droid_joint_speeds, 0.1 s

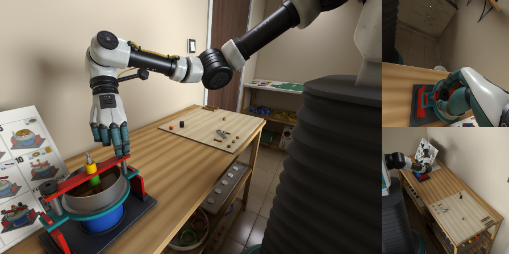R joints 28 39 74 72 -99 -77, 466 -416 180, 1 -1 -100, 28 96 -1, 25, tips 15 26 125, 24 66 126, 7 67 126, -10 40 66, -22 39 60. Torso joints 455. Base. Camera 593 6 425, -59 -69 -41, -76 65 2

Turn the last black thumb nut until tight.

[0.24, -0.11, -0.32, -0.14, -0.27, -0.34, 0.90, 0.002, 0.018, 0.001, 0.000, 0.037, -0.009, 0.000, 0.037, -0.010, 0.000, 0.000, 0.000, 0.000, 0.000, 0.000, 0.000, 0.000, 0.000, 0.00]
